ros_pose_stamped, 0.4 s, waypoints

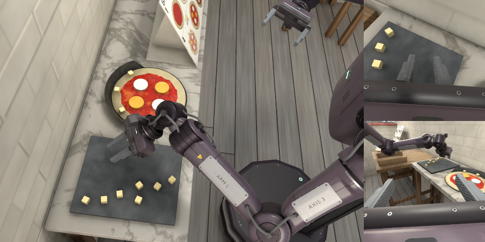R 339 -196 214, 24 97 -7, 97 -23 10, 110. L 662 345 80, 60 49 -64, 63 -77 0, 32. Base. Camera 410 675 905, 12 -52 -85, -93 -37 9
right_pose: {position: {x: 0.3395, y: -0.1958, z: 0.2135}, orientation: {x: -0.552, y: -0.479, z: -0.557, w: 0.394}}
right_gripper: {position: 0.1100}
left_pose: {position: {x: 0.6623, y: 0.3454, z: 0.0802}, orientation: {x: -0.852, y: -0.306, z: -0.401, w: 0.142}}
left_gripper: {position: 0.0322}
base: {forward: 0.0000, left: 0.0000, turn_left: 0.000}

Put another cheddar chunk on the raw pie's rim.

right_pose: {position: {x: 0.3394, y: -0.1951, z: 0.2137}, orientation: {x: -0.552, y: -0.480, z: -0.557, w: 0.394}}
left_pose: {position: {x: 0.6236, y: 0.4563, z: 0.0650}, orientation: {x: -0.871, y: -0.251, z: -0.405, w: 0.117}}
base: {forward: -0.0001, left: 0.0001, turn_left: 0.000}
